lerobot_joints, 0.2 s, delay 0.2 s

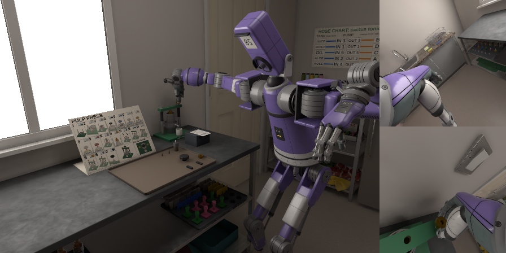R joints 105 103 -74 62 53 -90 80, 176 -807 227, 1 0 -100, -55 -84 0, 23, tips 12 26 124, 24 65 125, 6 64 125, -10 41 59. L joints 114 114 -59 122 97 -78 16, 329 453 321, 0 0 -100, -100 -9 0, 96, tips 15 12 123, 21 -106 124, 4 -106 125, -13 -107 122. Torso joints 430. Base. Camera 980 881 611, -45 -85 -29, -88 47 -3
{"right_j1.pos": 105.5, "right_j2.pos": 103.3, "right_j3.pos": -73.6, "right_j4.pos": 62.2, "right_j5.pos": 52.9, "right_j6.pos": -90.4, "right_j7.pos": 80.2, "right_grip.pos": 24, "right_thumb_x.pos": 11.9, "right_thumb_y.pos": 26.1, "right_thumb_z.pos": 124.2, "right_index_x.pos": 23.9, "right_index_y.pos": 64.7, "right_index_z.pos": 124.7, "right_middle_x.pos": 6.2, "right_middle_y.pos": 64.2, "right_middle_z.pos": 124.8, "right_ring_x.pos": -9.8, "right_ring_y.pos": 40.6, "right_ring_z.pos": 58.6, "left_j1.pos": 113.8, "left_j2.pos": 113.5, "left_j3.pos": -58.8, "left_j4.pos": 122.3, "left_j5.pos": 96.7, "left_j6.pos": -78.4, "left_j7.pos": 16.5, "left_grip.pos": 100, "left_thumb_x.pos": 15.1, "left_thumb_y.pos": 12.0, "left_thumb_z.pos": 123.1, "left_index_x.pos": 21.1, "left_index_y.pos": -105.7, "left_index_z.pos": 124.2, "left_middle_x.pos": 4.0, "left_middle_y.pos": -106.2, "left_middle_z.pos": 125.3, "left_ring_x.pos": -12.5, "left_ring_y.pos": -106.9, "left_ring_z.pos": 121.5, "t1.pos": 429.8, "forward.pos": 0.0, "left.pos": 0.0, "turn_left.pos": 0.0}

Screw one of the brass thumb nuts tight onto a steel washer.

{"right_j1.pos": 105.0, "right_j2.pos": 103.5, "right_j3.pos": -73.6, "right_j4.pos": 62.4, "right_j5.pos": 53.0, "right_j6.pos": -89.9, "right_j7.pos": 79.4, "right_grip.pos": 30, "right_thumb_x.pos": 12.8, "right_thumb_y.pos": 23.9, "right_thumb_z.pos": 124.4, "right_index_x.pos": 24.3, "right_index_y.pos": 69.2, "right_index_z.pos": 125.5, "right_middle_x.pos": 6.1, "right_middle_y.pos": 68.0, "right_middle_z.pos": 125.0, "right_ring_x.pos": -9.8, "right_ring_y.pos": 40.3, "right_ring_z.pos": 60.8, "left_j1.pos": 113.8, "left_j2.pos": 113.7, "left_j3.pos": -59.1, "left_j4.pos": 122.4, "left_j5.pos": 96.7, "left_j6.pos": -78.1, "left_j7.pos": 16.4, "left_grip.pos": 100, "left_thumb_x.pos": 15.1, "left_thumb_y.pos": 12.0, "left_thumb_z.pos": 123.1, "left_index_x.pos": 21.1, "left_index_y.pos": -105.7, "left_index_z.pos": 124.2, "left_middle_x.pos": 4.0, "left_middle_y.pos": -106.2, "left_middle_z.pos": 125.3, "left_ring_x.pos": -12.5, "left_ring_y.pos": -106.9, "left_ring_z.pos": 121.5, "t1.pos": 431.2, "forward.pos": -0.1, "left.pos": -0.1, "turn_left.pos": 0.0}
